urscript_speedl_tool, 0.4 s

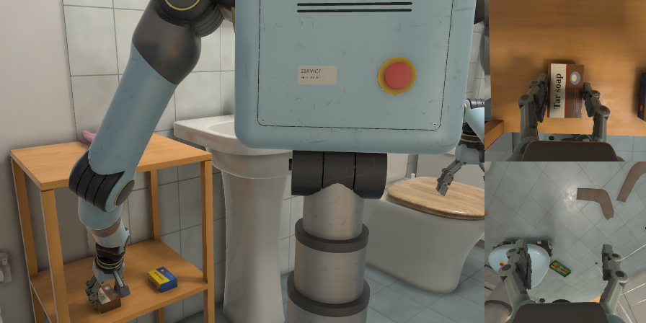R 616 381 1064, 0 100 0, 99 0 -13, 104. L -377 653 991, -26 91 33, 79 1 61, 53. Camera 1075, 0 26 97, 100 0 0

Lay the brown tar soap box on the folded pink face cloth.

speedl(in_tool([0.000, 0.000, 0.000, 0.00, 0.00, 0.00]), a=5) # right
rq_move(0) # right
speedl(in_tool([-0.014, 0.001, -0.080, 0.00, 0.00, 0.00]), a=5) # left
rq_move(138) # left
